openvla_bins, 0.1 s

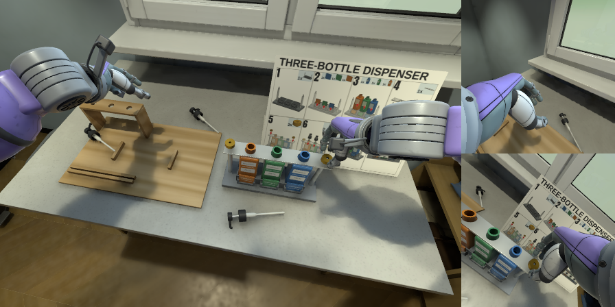R 231 3 497, 1 59 80, 9 -80 59, 33, tips 15 23 125, 24 71 126, 6 70 126, -10 40 65. L -220 -154 516, 46 12 88, 67 60 -43, 34, tips 15 -22 125, 24 -71 125, 7 -71 125, -10 -40 66. Base. Head 3 54. Camera 572, 0 -58 -81

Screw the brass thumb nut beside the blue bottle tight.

128 128 127 126 111 103 87 128 128 128 128 128 128 128 128 128 128 128 128 128 128 128 128 128 128 91 128 128 128 128 128 128 128 128 128 128 128 128 128 128 128 128 128
